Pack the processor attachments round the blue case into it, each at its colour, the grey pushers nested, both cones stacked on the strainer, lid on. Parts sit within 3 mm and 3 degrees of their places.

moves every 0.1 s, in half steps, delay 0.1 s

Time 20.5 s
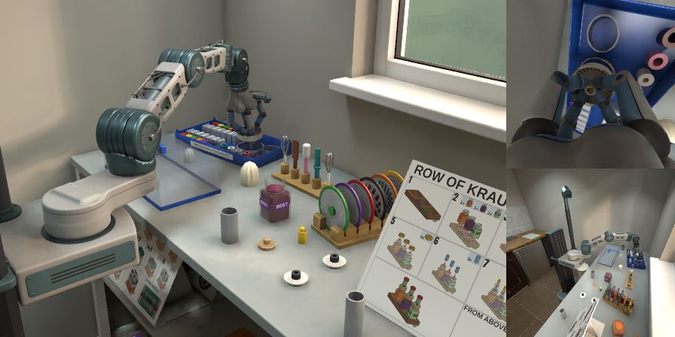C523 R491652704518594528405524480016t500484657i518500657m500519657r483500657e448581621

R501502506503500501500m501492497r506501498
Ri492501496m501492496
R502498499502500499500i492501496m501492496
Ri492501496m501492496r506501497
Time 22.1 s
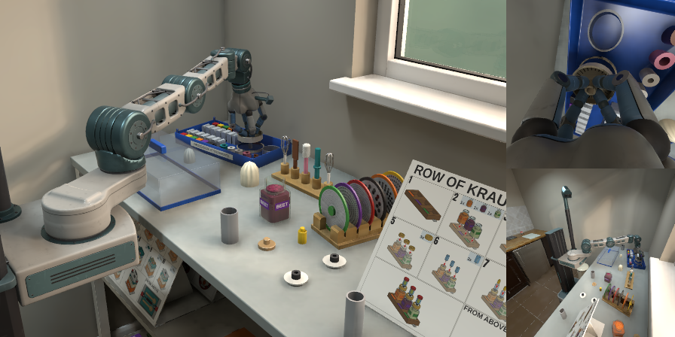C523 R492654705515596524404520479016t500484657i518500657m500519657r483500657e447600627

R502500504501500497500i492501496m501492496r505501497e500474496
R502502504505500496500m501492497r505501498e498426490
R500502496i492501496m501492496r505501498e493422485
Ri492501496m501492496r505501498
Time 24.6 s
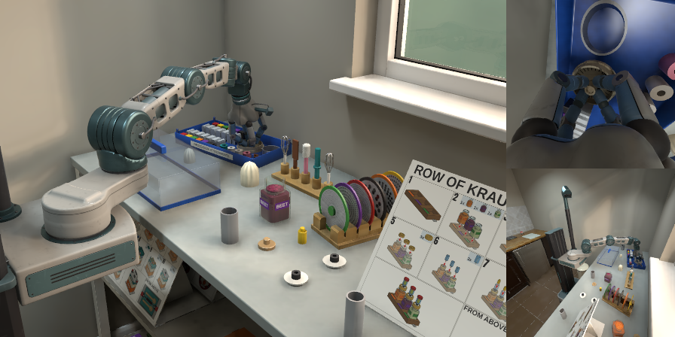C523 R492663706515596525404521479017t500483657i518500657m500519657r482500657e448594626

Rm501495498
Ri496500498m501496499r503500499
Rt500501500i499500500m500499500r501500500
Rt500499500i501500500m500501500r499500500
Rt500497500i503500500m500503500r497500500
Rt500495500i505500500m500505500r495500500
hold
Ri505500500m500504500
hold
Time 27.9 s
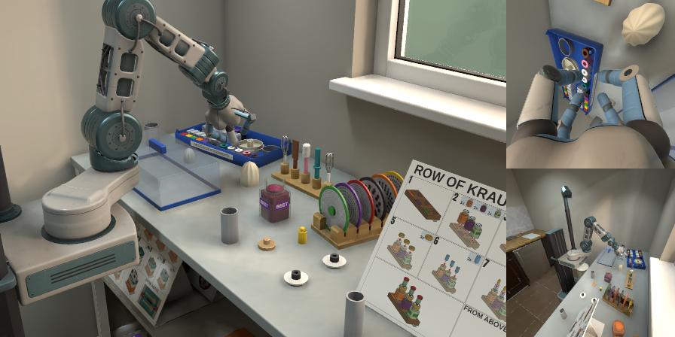C523 R478638652519578560405530492044t500469658i532500658m500532658r469500658e425542580

R447464414492502510500
R442466436478502510500
R440470461468502512500
R445476486462504513500
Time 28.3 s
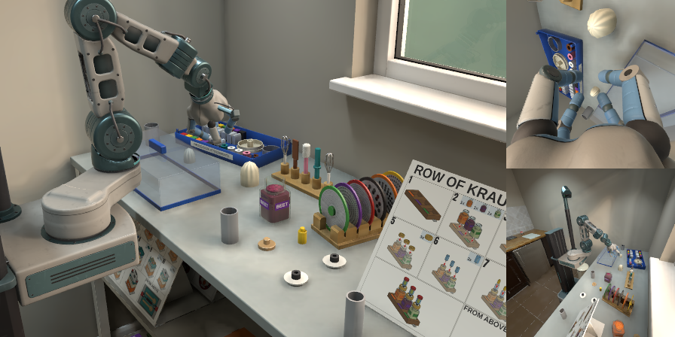C523 R466630636516583553403524491044t500469658i532500658m500532658r469500658e407540568

R450482501459504512500
R451486514459504512500
R453488522459506512500
R453490528460506509500
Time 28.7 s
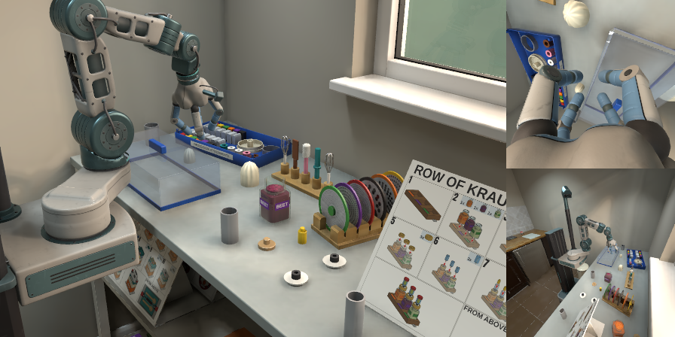C523 R455627636510595528401513490044t500469658i532500658m500532658r469500658e401540569

R448494535462508509500
R432500540467510509500
R420508541475514507500
R415520526492520506500e470504525
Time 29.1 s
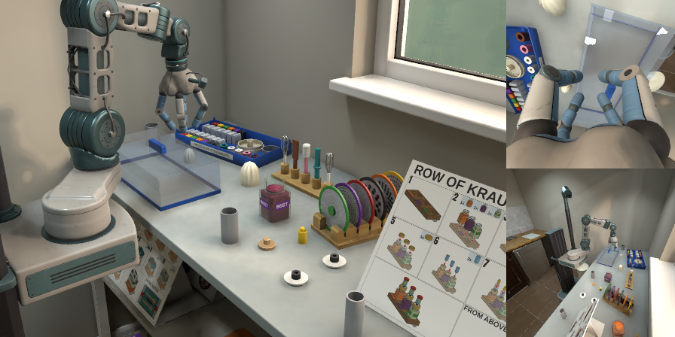C523 R442626643504600503400504494044t500469658i532500658m500532658r469500658e404541580

R416528508508526503500
R433524498506526504500
R457518498496522506500
R480512500492514506500
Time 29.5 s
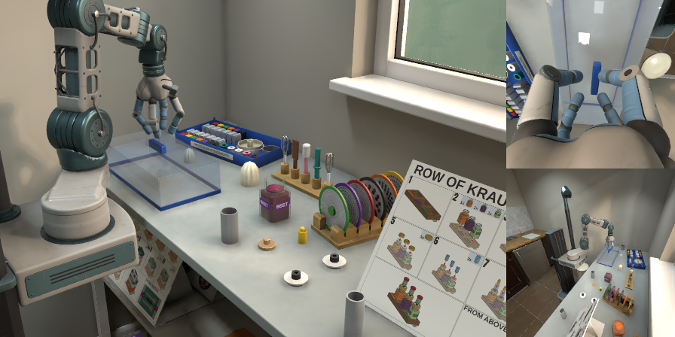C523 R426631645502600503401502512044t500469658i532500658m500532658r469500658e397541582

hold
R497500499
hold
hold
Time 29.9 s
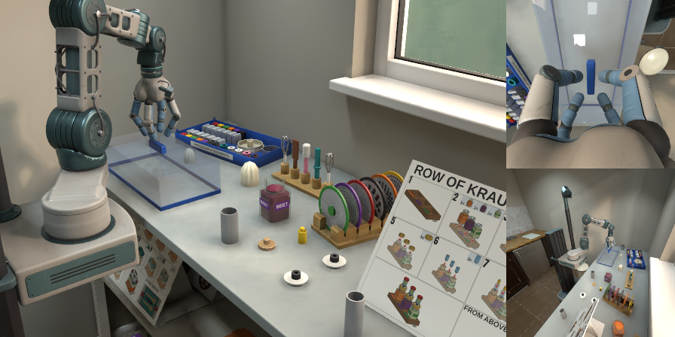C523 R425632645500600500401500516044t500469658i532500658m500532658r469500658e397541584

hold
R499520498
R499540498
R500548500
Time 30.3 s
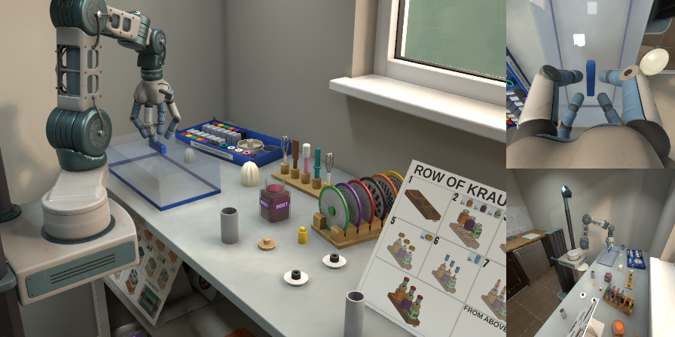C523 R425635645500600500401500516044t500469658i532500658m500532658r469500658e397541584

R500540500
R500524500
hold
hold
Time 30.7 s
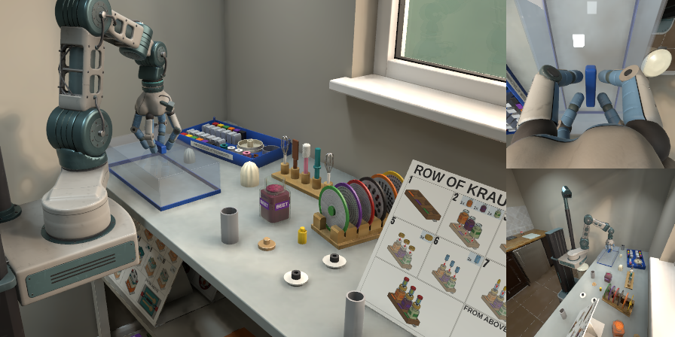C523 R425642645500600500401500516044t500469658i532500658m500532658r469500658e399542588

hold
Rt500505500i494500500m500494500r506500500
hold
Rt500505500i494500500m500494500
Rt500505500i494500500m500494500r506500500
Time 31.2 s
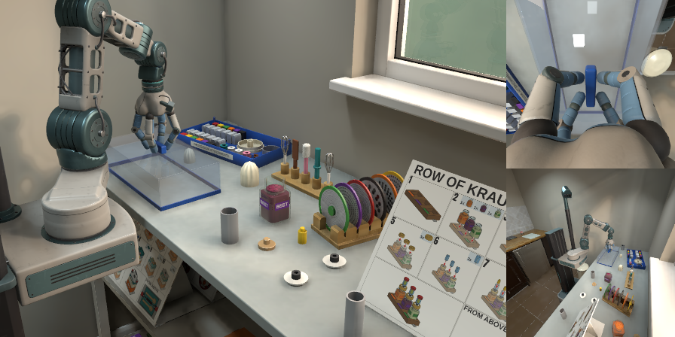C523 R425642645500600500401500516035t500473658i527500658m500527658r473500658e399542587

Rt500505500i494500500m500494500r506500500
Rt500505500i497500500m500494500r506500500
Rt500504498i493500497m500493497r506500497
Rt500510494i483500491m500483491r516500491
Rt500516491i473500485m500474485r525500485
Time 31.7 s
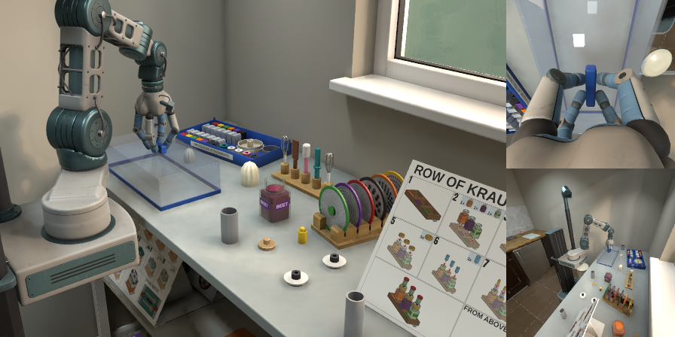C523 R425642645500600500401500516028t500477658i524500658m500524659r477500658e399542587

Rt500517491i472500484m500472484r527500484
R497492499m500474485r526500485
R494480496i474500485
R480478489m500474485
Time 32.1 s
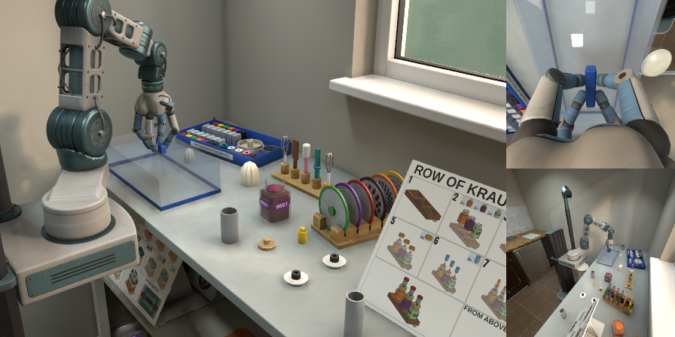C523 R424642645500600500401500516025t500478656i522500657m500522657r478500657e399542587

R462484480
R456492476
R465498481
R477504488
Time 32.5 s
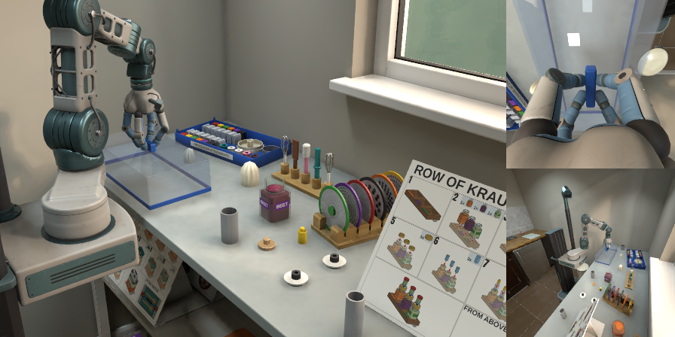C523 R417640641500600500401500516025t500478656i522500657m500522657r478500657e394541582

R489512494
R497510497
hold
hold
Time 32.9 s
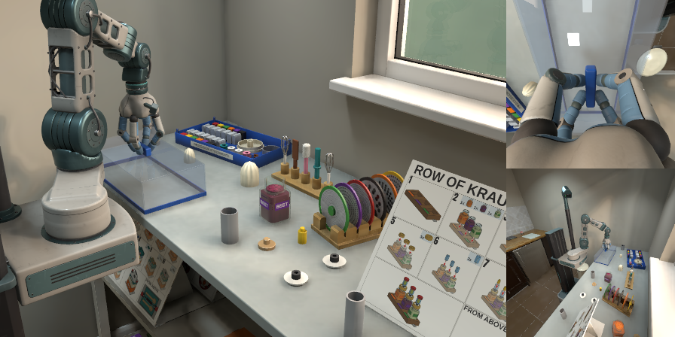C523 R415642640500600500401500516025t500478656i522500657m500522657r478500657e393541581

R500496500
hold
R500500500t500508497i486500494m500486494r513500494
Rt500501500i501500500m500499500r499500500
Rt500498500i502500500m500502500r498500500
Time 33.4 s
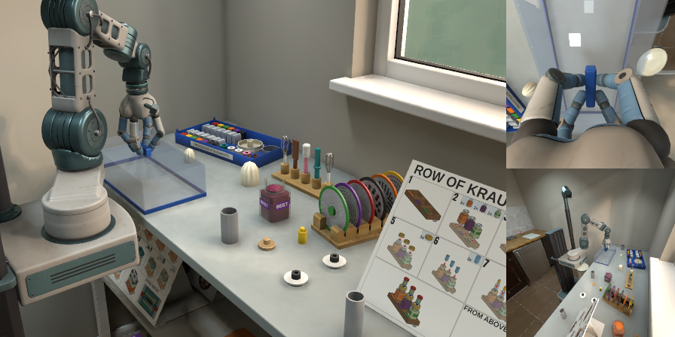C523 R415642640500600500401500516025t500478656i522500657m500522658r478500657e393541582

Rt500496500i504500500m500504500r496500500
Rt500493499i506500499m500507499r494500499
Rt500492500i507500500m500508499r493500500
Rt500495501m500506500r495500500
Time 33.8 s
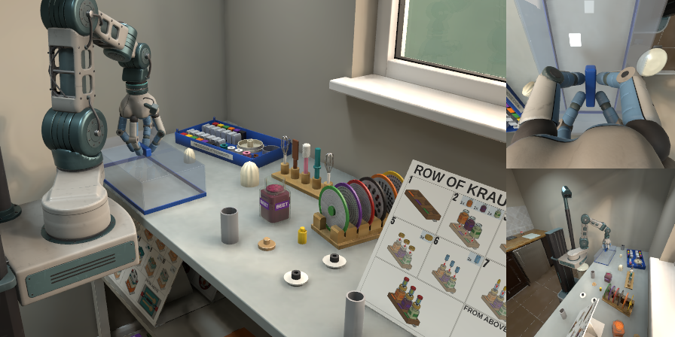C523 R415642640500600500401500516036t500472656i527500657m500527658r473500657e393541581

Rt500499501i502500500m500502500
Rr500500501
hold
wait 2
R500480500t500495500i505500500m500505500r495500499
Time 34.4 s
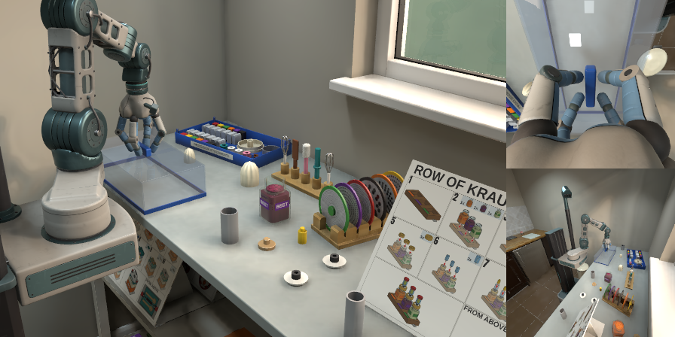C523 R415642640500600500401500516042t500470657i531500657m500531657r469500658e393541581

R503458501
R512440512505506502500m500504500e494498483
R525438530510512507500r498500500e505500496
R545452554513518509500
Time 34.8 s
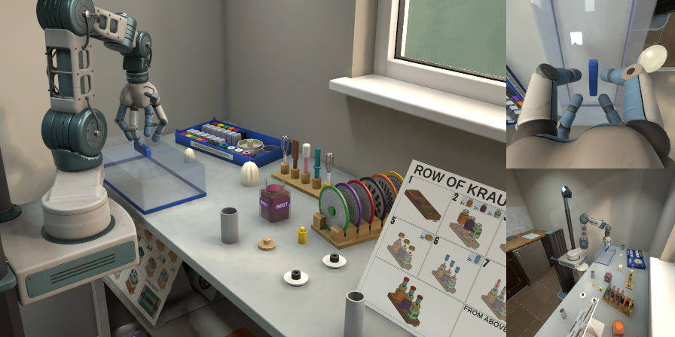C523 R416633642499600503402499519051t500465657i535500657m500535657r465500657e392540578

R561474571515520509500
R568500581518520510500
R567520584518520510500
R564540583519522509500
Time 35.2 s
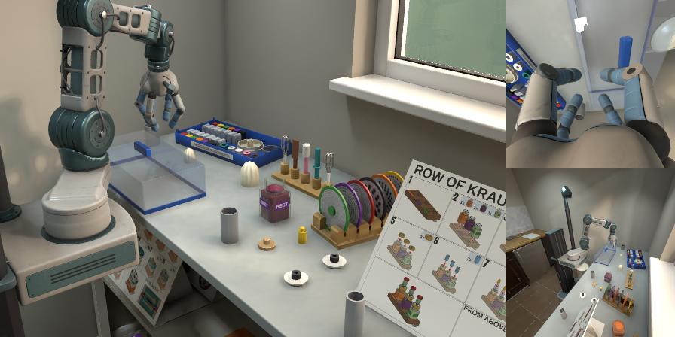C523 R428629657494599514406490532052t500465657i536500657m500535657r465500657e400542585

R560556578519522509500
R550566572521522508500
R542570562520520506500
R528560547517516503500
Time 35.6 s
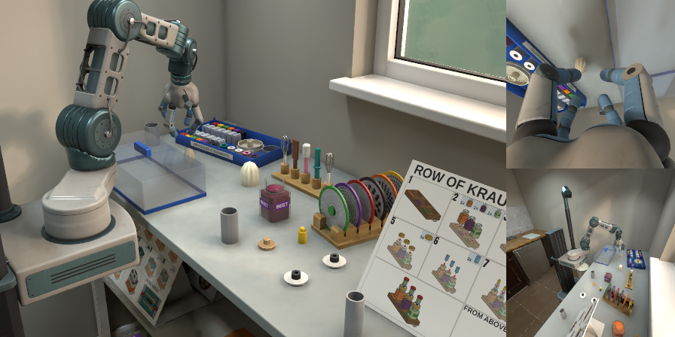C523 R440641674491596527413479545052t500465657i536500657m500535657r465500657e414547598

R516542530512512503500
R508522514507506501500
R504510505
hold
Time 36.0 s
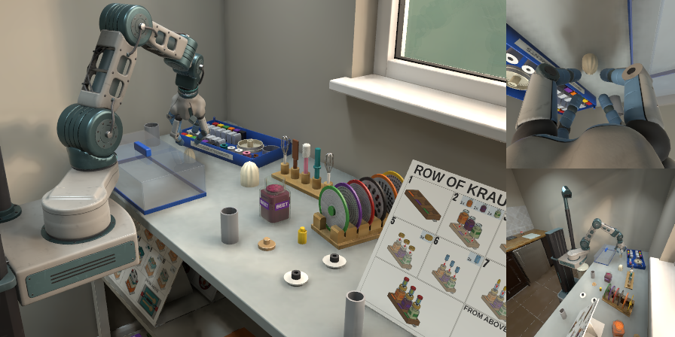C523 R443648680492594534416475549052t500465657i536500657m500535657r465500657e419551603

hold
hold
hold
R500520500
R499542503
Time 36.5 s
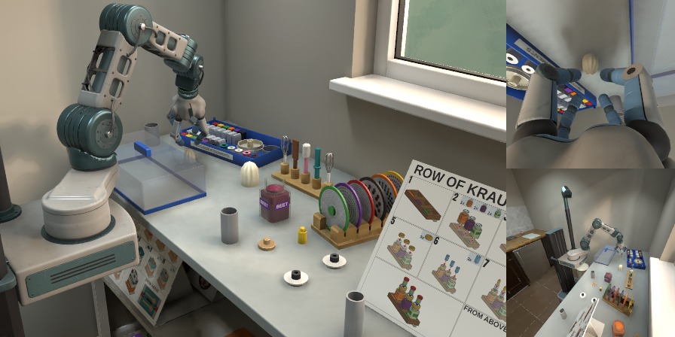C523 R443649680492593535416475549052t500465657i536500657m500535657r465500657e419551603

R499552503
R500552500
R501546497
R502540499
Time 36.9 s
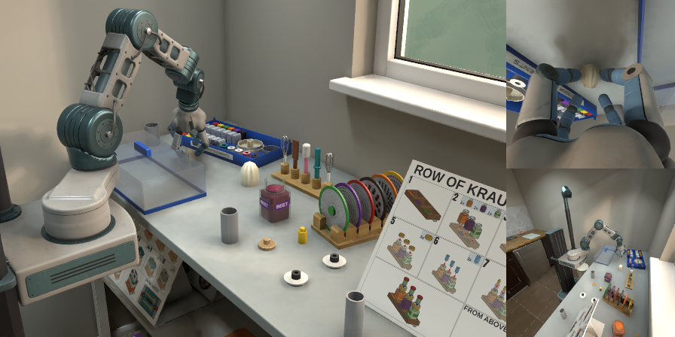C523 R443660680492594534416475549052t500465657i536500657m500535657r465500657e421554607

R500524500
hold
hold
hold
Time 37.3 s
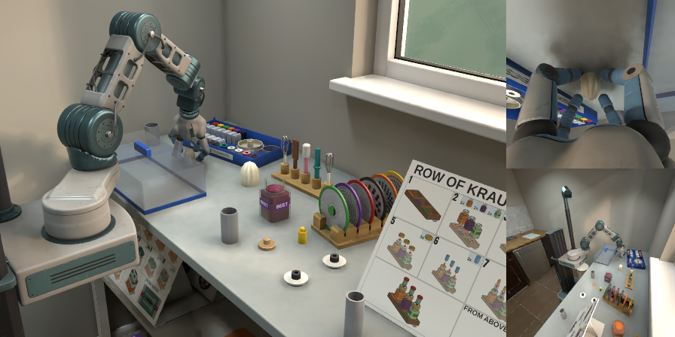C523 R443664680492593535416475549052t500465657i536500657m500535657r465500657e423557609

Rt500505500i495500500m500495500r505500500
hold
Rm500495500
Rt500505500i495500500m500495500r505500500
Rt500505500i496500500m500495500r505500500
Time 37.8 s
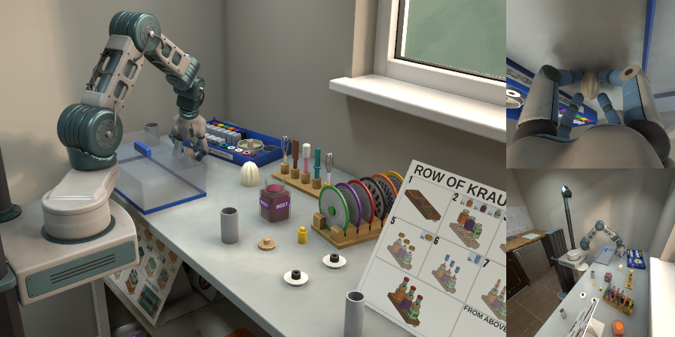C523 R443664680492594535416475549043t500469657i531500657m500531657r469500657e423556609

Ri496500500m500495500
Rt500505500i495500500m500495500r505500500
Rt500501499i499500499m500498499r502500499
Rt500504498i494500497m500493497r506500497
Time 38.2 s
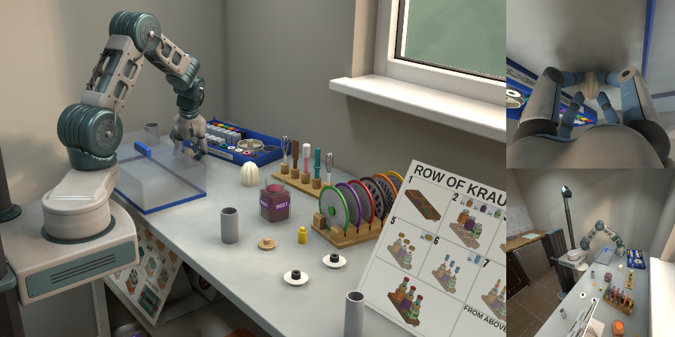C523 R443664680492593535416475549035t500473658i528500658m500528658r472500658e423556609

Rt500505497i492500496m500491496r508500496
R500498500t500505498i493500497
R500490500m500492497
R502478499502502499500r507500498
